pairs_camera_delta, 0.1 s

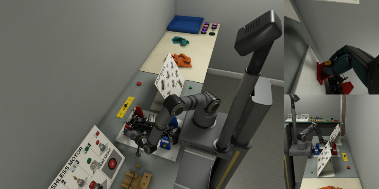R -97 257 1228, -30 5 95, -74 -64 -20, 16, tips 13 19 104, 13 59 105, 5 36 62. Base. Camera 1066, -6 -73 -68

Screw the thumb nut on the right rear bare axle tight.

position x=-2 y=-1 z=-2 rotation rx=-7.0 ry=+11.3 rz=-11.4 grip=+1 thumb thumb_x=+0 thumb_y=+0 thumb_z=+0 index index_x=+0 index_y=+0 index_z=+0 middle middle_x=+0 middle_y=+0 middle_z=+0 | base forward=+0 left=+0 turn_left=+0.0
